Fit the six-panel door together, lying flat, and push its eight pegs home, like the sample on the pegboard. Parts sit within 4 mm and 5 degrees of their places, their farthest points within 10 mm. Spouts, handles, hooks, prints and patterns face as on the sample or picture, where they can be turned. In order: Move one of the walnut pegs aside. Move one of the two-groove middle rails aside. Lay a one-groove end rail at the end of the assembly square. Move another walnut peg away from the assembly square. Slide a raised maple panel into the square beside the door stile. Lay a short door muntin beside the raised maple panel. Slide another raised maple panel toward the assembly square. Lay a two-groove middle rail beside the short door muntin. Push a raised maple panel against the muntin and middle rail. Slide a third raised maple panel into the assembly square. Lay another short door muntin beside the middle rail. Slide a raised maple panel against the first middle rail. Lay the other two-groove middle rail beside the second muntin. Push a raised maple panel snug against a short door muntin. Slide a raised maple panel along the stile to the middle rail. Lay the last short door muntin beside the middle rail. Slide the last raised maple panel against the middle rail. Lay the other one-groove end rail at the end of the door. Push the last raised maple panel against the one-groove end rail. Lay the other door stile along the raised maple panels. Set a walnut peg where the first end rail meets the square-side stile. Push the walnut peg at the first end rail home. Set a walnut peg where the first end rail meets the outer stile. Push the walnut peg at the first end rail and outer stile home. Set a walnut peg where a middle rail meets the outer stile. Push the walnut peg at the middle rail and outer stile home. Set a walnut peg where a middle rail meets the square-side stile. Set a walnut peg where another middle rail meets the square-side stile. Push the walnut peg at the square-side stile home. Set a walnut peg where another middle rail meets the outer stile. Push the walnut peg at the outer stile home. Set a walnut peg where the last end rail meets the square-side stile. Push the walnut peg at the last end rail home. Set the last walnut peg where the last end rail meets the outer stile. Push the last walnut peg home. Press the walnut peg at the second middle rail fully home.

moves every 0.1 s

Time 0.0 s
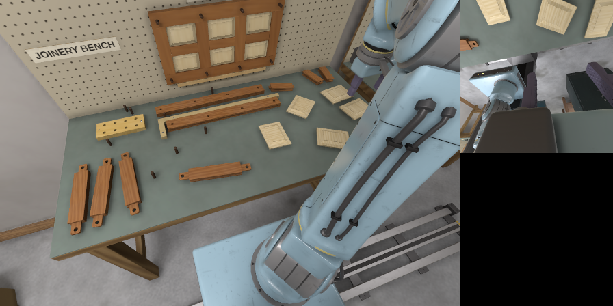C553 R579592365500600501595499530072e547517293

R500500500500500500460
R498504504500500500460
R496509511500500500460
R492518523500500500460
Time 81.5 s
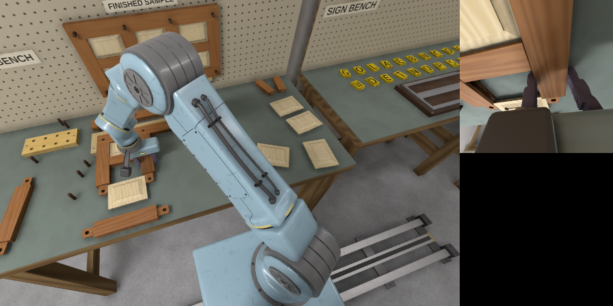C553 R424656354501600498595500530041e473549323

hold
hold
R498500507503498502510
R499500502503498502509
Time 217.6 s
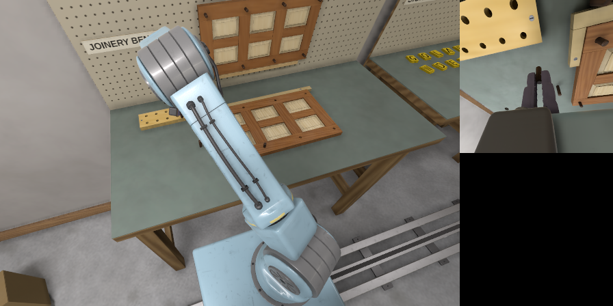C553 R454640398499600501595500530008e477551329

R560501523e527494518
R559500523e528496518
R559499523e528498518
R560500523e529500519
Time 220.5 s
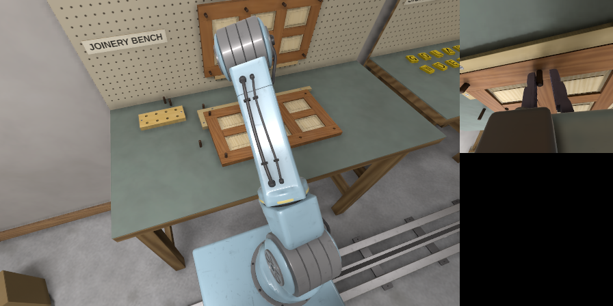C553 R512650420500600501595500530020e505556350

hold
hold
R499490500
R499481500
R504484501
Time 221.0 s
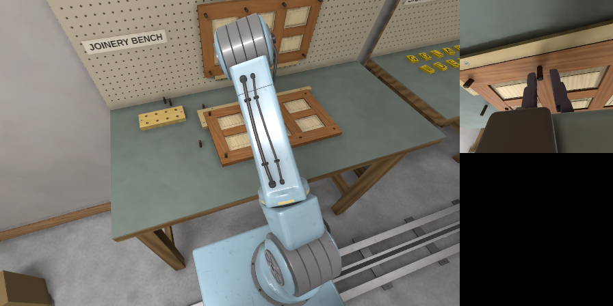C553 R512646420500600501595500530020e505554349

R508494502
R506505501
R502513499
R500515499
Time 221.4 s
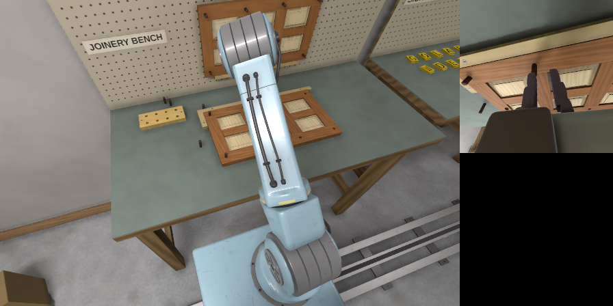C553 R514645420500600502595499530020e507553350

R500519499
R499522499
R499526499
R499527499498500500500
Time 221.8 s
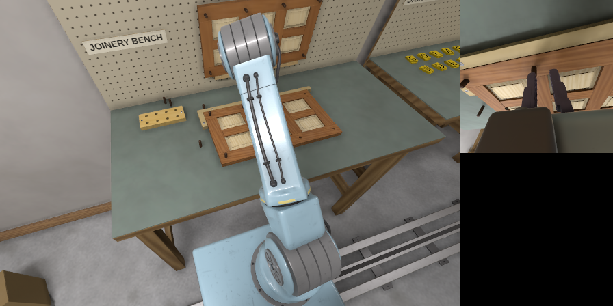C553 R514648421500600502595500530020e507555351

R499524498
R499525498
hold
hold
R496526498
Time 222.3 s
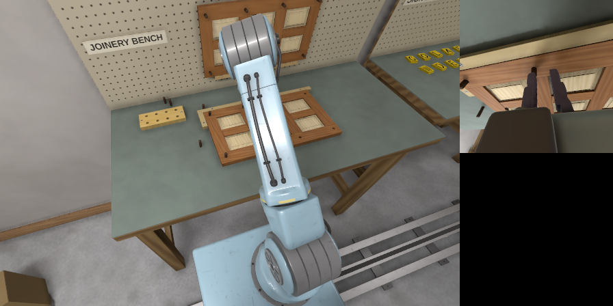C553 R514648421499600502595500530020e507555351

R494526497
R496526495
R499526494
R501526494
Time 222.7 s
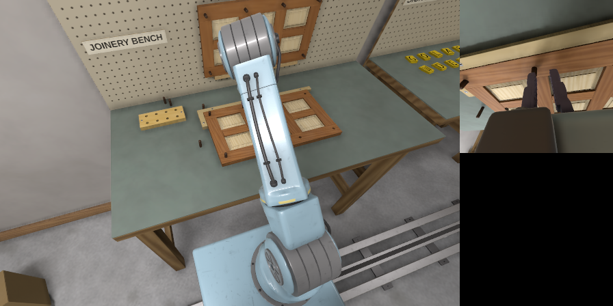C553 R514648421499600503595500530020e507554351

R504526496
R504526499
R504526502
R502526504
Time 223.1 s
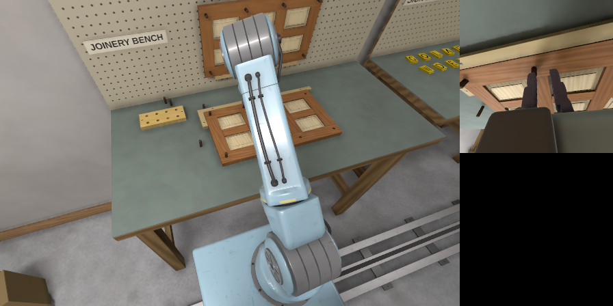C553 R515648421498600502595501530020e508555352

R499526505
R496526503
R495526502
R496526500
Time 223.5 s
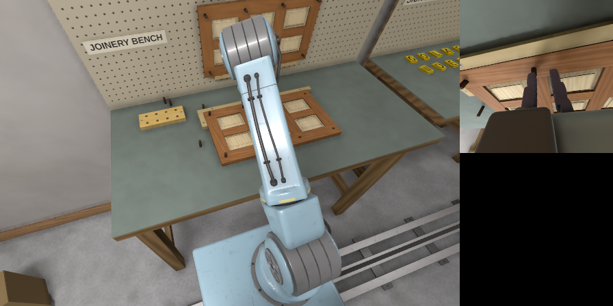C553 R514648421499600501595500530020e507555352

R498526498
R499526498e494511506
hold
hold
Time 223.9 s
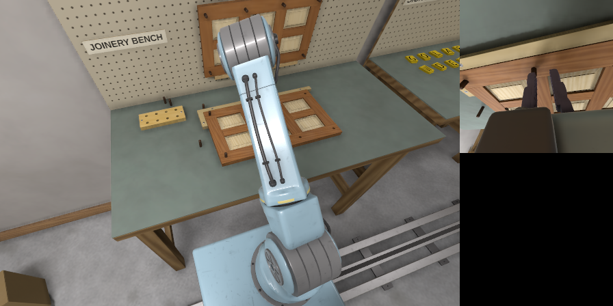C553 R515648421499600502595500530020e507555351

hold
R499517499
R499507499499500500500
R498495500
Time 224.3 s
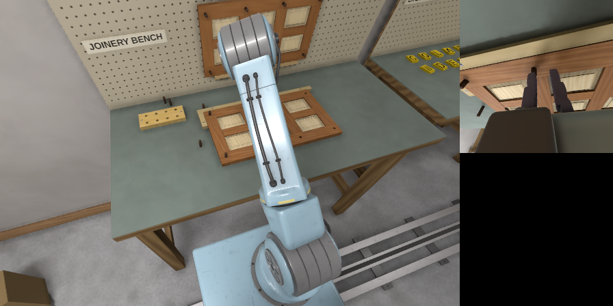C553 R515647420499600502595501530020e507554350

R495484501
R484484502502499500500
R471494502
R455500504501500500500
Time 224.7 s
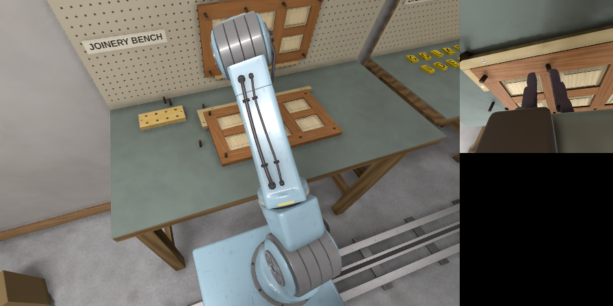C553 R505642421499600503595500531020e504553348

R444500505502500501500
R440501504503500501500
R439501504
R438501505502500501500
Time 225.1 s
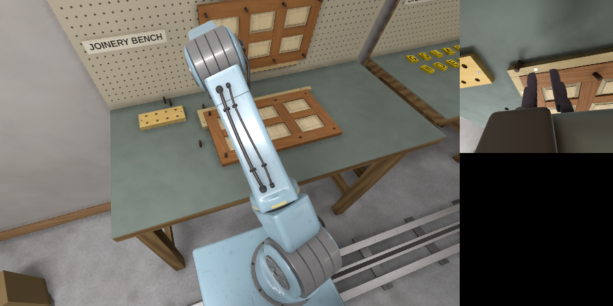C553 R478642423498600506595500531020e492558346

R438501505503500501500e469521497
R439501505503500501500
R438501505
R443501505502500500500
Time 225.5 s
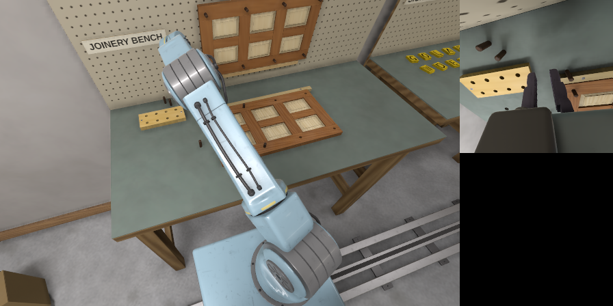C553 R451642426497600509595500531020e479569346

R447502504503500501500
R460505503
R476508503
R489507502
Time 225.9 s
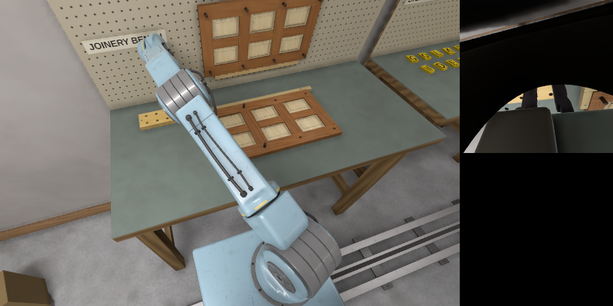C553 R436644427496599512595500531020e473581348

hold
R500500500
hold
R500501500
R500507500
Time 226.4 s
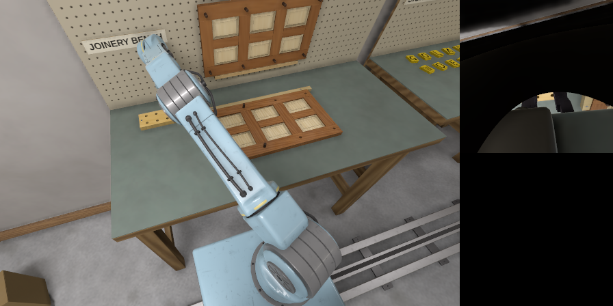C553 R436645427496599512595500531020e473582348

R500514501500501500500
R500516502
R501514503
R501509501
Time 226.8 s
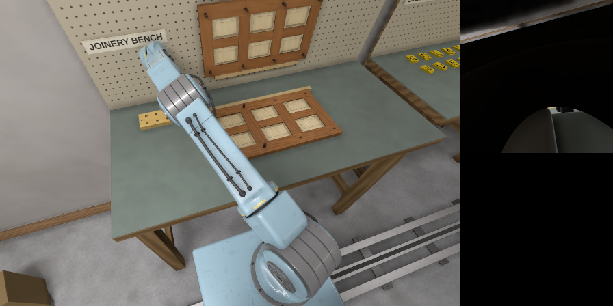C553 R436651428496599512595500530020e473585349

hold
R500500500
hold
R500500500500500500480
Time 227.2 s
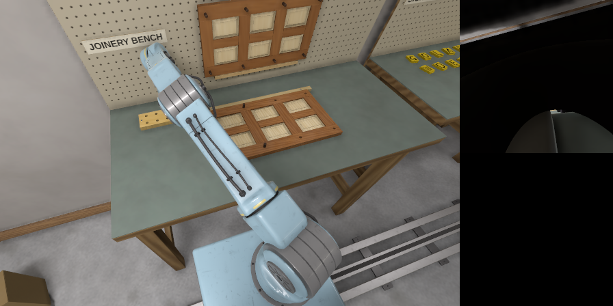C553 R436652428496599512595500530020e472586349

R500500500
hold
hold
hold
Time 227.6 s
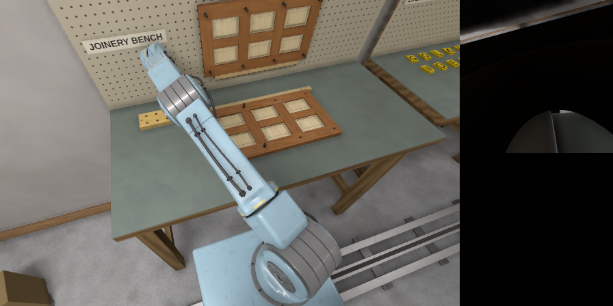C553 R436652428496599512595500530008e472586349

hold
hold
hold
R500491499
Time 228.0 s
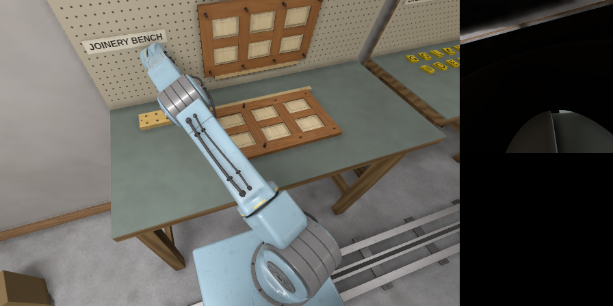C553 R436652428496599512595500530008e472586349

R501481498
R503473498
R508472500
R522480501
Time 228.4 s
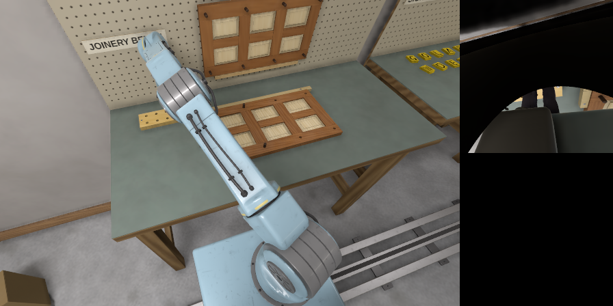C553 R438641427496599512595500530008e474580348

R537492501
R550498501
R558500502e521471497
R561500502e523474499
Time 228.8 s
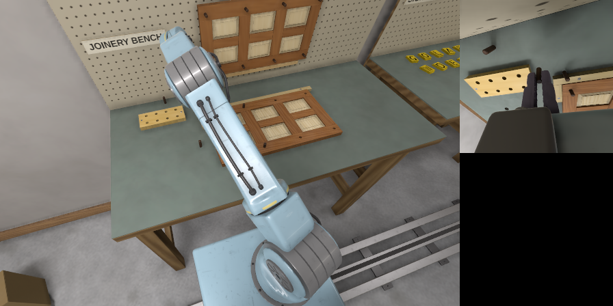C553 R458639428496599512595500530008e482566346

R562500502e527477501
R564499502e529480503
R563500502
R561500502
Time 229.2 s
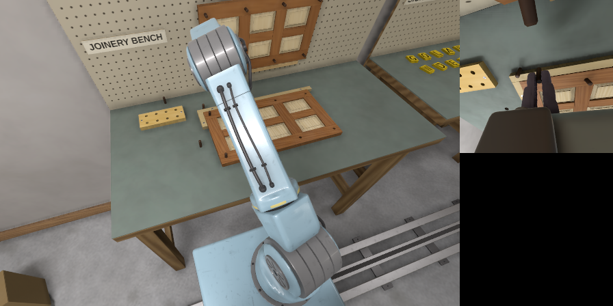C553 R486639428496599512595500530008e494558347

R562500502
R563500502
R562500503
R562500502500500500500
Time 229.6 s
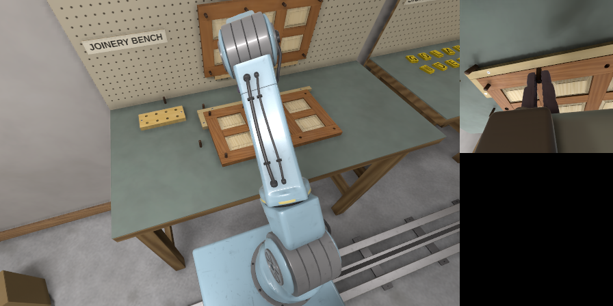C553 R514639429496599512595500530008e509553350

R562500502
R558502502
R553505502e527504508
R538508502e519506507
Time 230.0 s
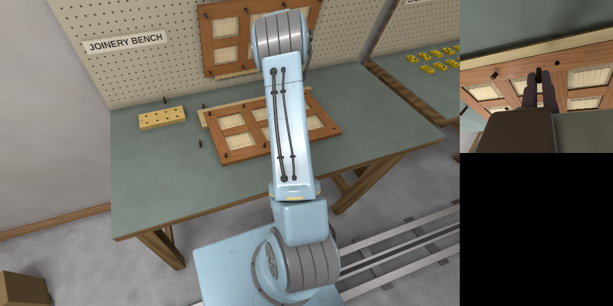C553 R537640430496599512595500530008e523554353

R524509501e513506505
R511505500e506504503
R503501500e501501501
hold
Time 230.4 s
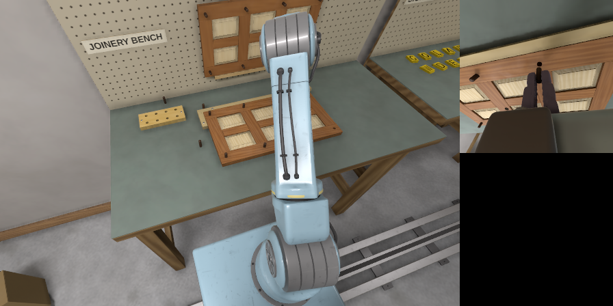C553 R546643430496599512595500530008e527555354

hold
R500508500
R501515500
R501517501
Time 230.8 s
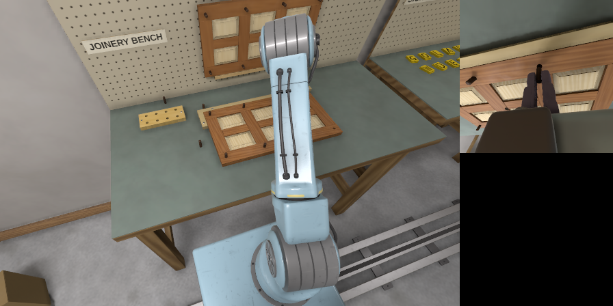C553 R546646430496599512595500530008e527556355

R500515500
R500513499
R500517499
R500517499
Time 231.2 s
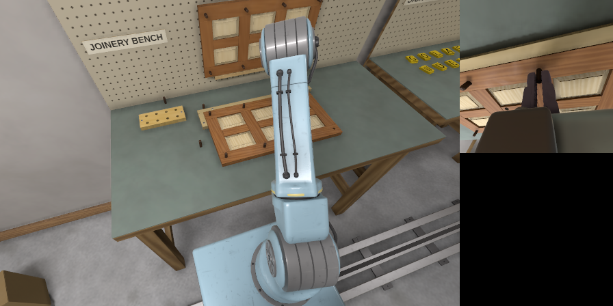C553 R546649431497599513595499530008e527558357

hold
hold
hold
R500506500499500500512
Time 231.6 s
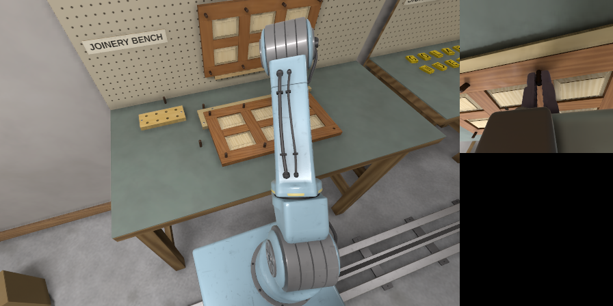C553 R546650431497599513595499530008e527558357

R500501500
R500498500
hold
R500499500
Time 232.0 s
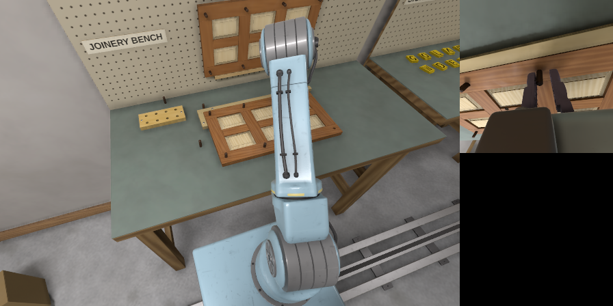C553 R546650430497599512595500530020e527558356

hold
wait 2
R499490500
R499481500499500500500
R504483501497500499500
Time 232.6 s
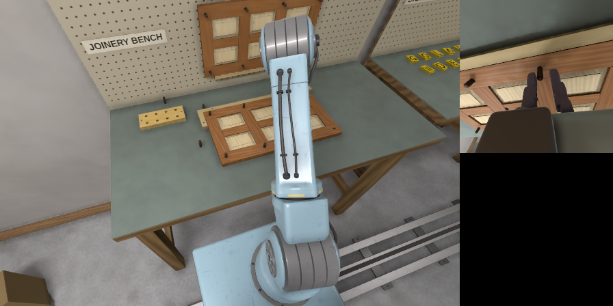C553 R546645430497599512595500530020e527556355

R507494503495500498500
R506506502496500499500
R502514500
R500515499
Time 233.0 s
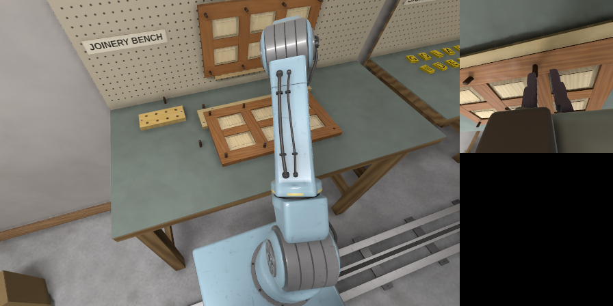C553 R548645431498600507595500530020e528559357

R500520499
R499524500
R499525500
R499525499
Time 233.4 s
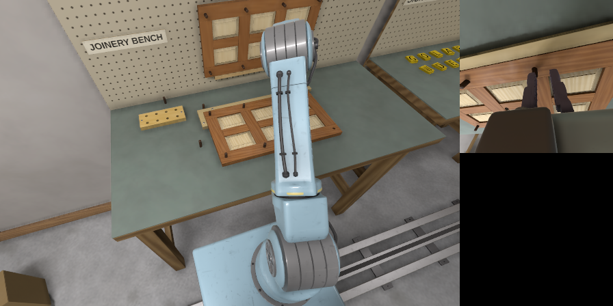C553 R548647431498600508595500530020e528560358

R499526499
R499527499
hold
hold
R499517500
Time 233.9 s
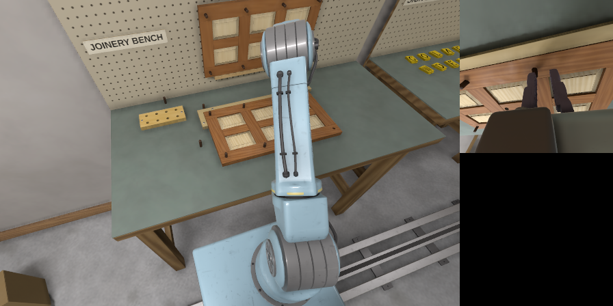C553 R548648432498600509595500530020e528560359

R499508500499500500500
R499497500
R495487500501500500500
R483486500502500500500
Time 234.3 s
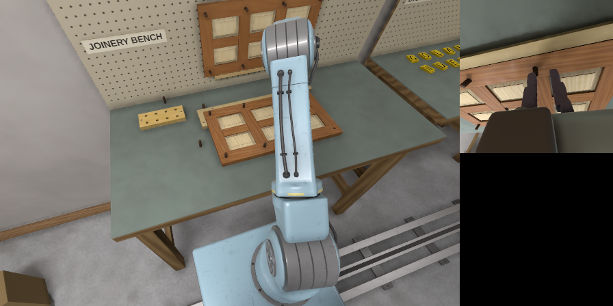C553 R547645431497600508595500530020e528558356

R470493499502500500500
R455500500502500500500e472495494
R445500499503500501500e467496492
R440500499503500501500e467497491
